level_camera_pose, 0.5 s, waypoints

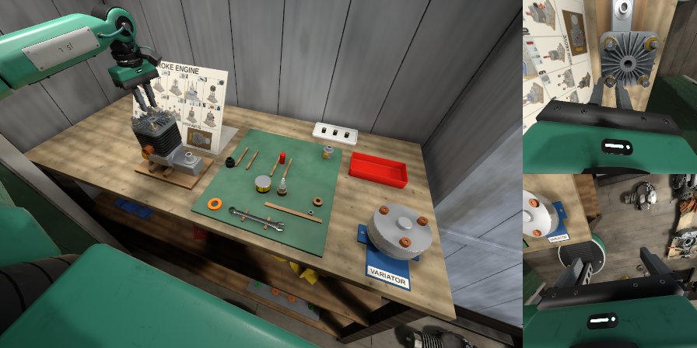R 520 294 82, 0 100 0, 93 0 -37, 110. L -349 326 602, 0 100 0, -53 0 -85, 22. Base. Head 22 46. Camera 547, 0 73 69, 100 0 0
R630573270500600500593500463110 L413581401500600500447500415022 B500500500 E500500

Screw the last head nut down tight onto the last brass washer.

L413581401500600500507500400022
